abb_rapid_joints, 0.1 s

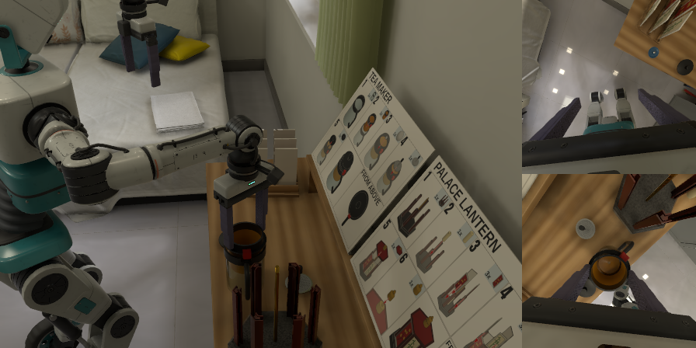R joints 46 110 -46 96 104 -90 -99, 287 -599 159, 0 0 -100, -100 -2 0, 83. L joints 133 2 -95 77 -47 97 -105, 370 -48 341, 0 0 -100, 0 -100 0, 128. Torso joints 334. Base. Camera -274 -1300 926, 54 63 -56, 76 -65 0
T_ROB_R: MoveAbsJ [46.0,110.0,-46.3,96.2,104.1,-90.1,-99.2], vmax, fine, tool0;
T_ROB_R: g_MoveTo 83.0;
T_ROB_L: MoveAbsJ [133.1,2.4,-95.4,76.5,-47.2,96.9,-105.3], vmax, fine, tool0;
T_ROB_L: g_MoveTo 128.0;
Set_torso [334.2];
Set_base [0.0,0.0,0.0];

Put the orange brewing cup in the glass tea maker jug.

T_ROB_R: MoveAbsJ [45.9,110.1,-48.4,96.8,103.9,-87.8,-99.2], vmax, fine, tool0;
T_ROB_R: g_MoveTo 73.0;
Set_base [-0.2,0.0,0.0];
